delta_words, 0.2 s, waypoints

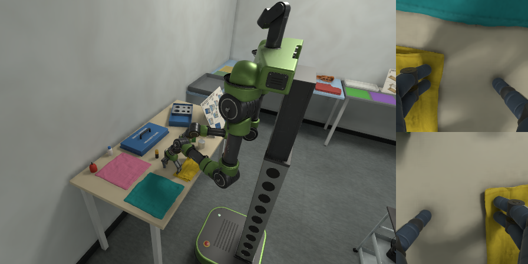R -40 996 1199, 0 100 0, 89 0 -45, 86, tips 0 -52 146, 12 51 147, -12 51 147. L -117 996 1039, 0 100 0, -91 0 41, 85, tips 0 51 146, 12 -50 147, -12 -51 147. Base. Camera 1014, 3 56 83, 100 -6 0

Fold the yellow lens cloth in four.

R left 16 down 2 away 8 tipaway 0 close 2t500499500i500498500m500497500 L left 16 down 2 away 7 tipaway 0 close 2t500501500i500502500m500502500 B500500500
